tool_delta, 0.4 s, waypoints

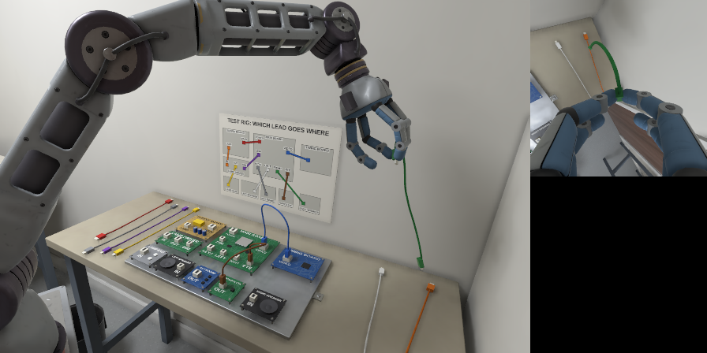R 236 152 540, 45 84 -30, 51 -52 -68, 2, tips 18 -8 145, 18 11 145, -18 28 147, -18 -27 147. Base. Camera 531, 1 35 94, 100 -3 0

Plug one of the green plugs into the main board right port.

R461472472556473537498t500534475i500454463m500500500r500500500 B500500500
